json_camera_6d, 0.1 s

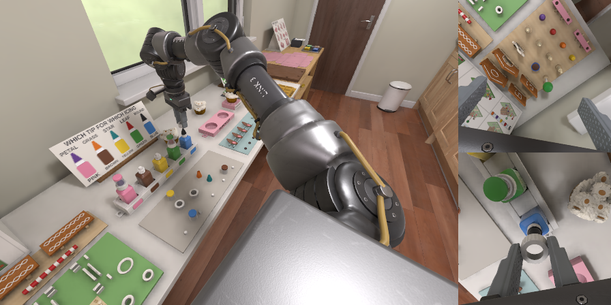R -187 -119 744, 0 75 66, -68 -48 55, 30. L -490 239 64, 0 75 66, 15 65 -74, 110. Base. Camera 553, 0 -75 -67
{"right": {"position": [-0.187, -0.119, 0.744], "rotation": [-0.733, 0.453, -0.507, -0.680, -0.485, 0.550], "gripper": 0.030}, "left": {"position": [-0.490, 0.239, 0.064], "rotation": [0.988, -0.102, 0.113, 0.153, 0.655, -0.740], "gripper": 0.110}, "base": [0.000, 0.000, 0.000]}

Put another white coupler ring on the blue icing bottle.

{"right": {"position": [-0.188, -0.113, 0.748], "rotation": [-0.734, 0.453, -0.506, -0.679, -0.485, 0.551], "gripper": 0.026}, "left": {"position": [-0.490, 0.239, 0.064], "rotation": [0.988, -0.102, 0.113, 0.153, 0.655, -0.740], "gripper": 0.110}, "base": [0.000, 0.000, 0.000]}
